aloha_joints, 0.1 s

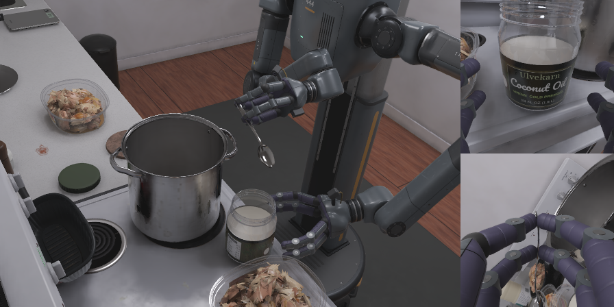R joints 15 -5 -65 123 113 83 14, 533 170 324, 100 -8 0, -4 -54 -84, 0, tips 22 -7 175, 22 8 175, -22 8 175, -22 -8 175. L joints 12 99 -63 110 -113 -40 -80, 537 356 73, 87 -45 -19, -45 -89 3, 138, tips 22 79 176, 22 -78 176, -22 -78 176, -22 78 176. Torso joints 740. Camera 1227 972 1006, -50 -61 -61, -80 59 6
[0.206, 1.724, -1.101, 1.912, -1.978, -0.702, -1.400, 0.91, 0.022, 0.079, 0.176, 0.022, -0.078, 0.176, -0.022, -0.078, 0.176, -0.022, 0.078, 0.176, 0.268, -0.088, -1.134, 2.149, 1.966, 1.450, 0.242, 0.00, 0.022, -0.007, 0.175, 0.022, 0.008, 0.175, -0.022, 0.008, 0.175, -0.022, -0.008, 0.175, 0.740]

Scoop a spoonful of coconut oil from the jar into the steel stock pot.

[0.206, 1.716, -1.101, 1.899, -1.992, -0.718, -1.414, 0.91, 0.022, 0.079, 0.176, 0.022, -0.078, 0.176, -0.022, -0.078, 0.176, -0.022, 0.079, 0.176, 0.373, -0.090, -1.055, 2.148, 2.165, 1.367, 0.077, 0.00, 0.022, 0.009, 0.168, 0.022, -0.013, 0.164, -0.022, -0.013, 0.164, -0.022, 0.011, 0.166, 0.739]
